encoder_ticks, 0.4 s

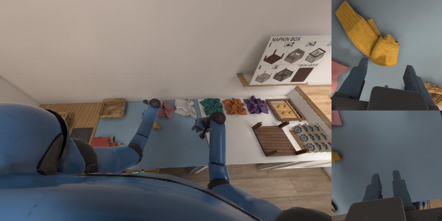R joints -9 7 104 -162 103 -163, 481 -83 951, 7 32 -94, -3 -95 -32, 22. L joints -2 12 84 -20 -98 -142, 505 279 879, -3 33 -94, -63 73 28, 64. Torso joints 777. Base. Camera 99 19 1690, 54 15 -83, 27 -96 0
1946,2125,3231,209,3216,188,22,2031,2187,2999,1825,934,436,64,777,0,0,2048

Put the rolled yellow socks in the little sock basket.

1945,2125,3231,208,3216,189,22,2130,2134,3085,1978,991,367,72,777,0,0,2048
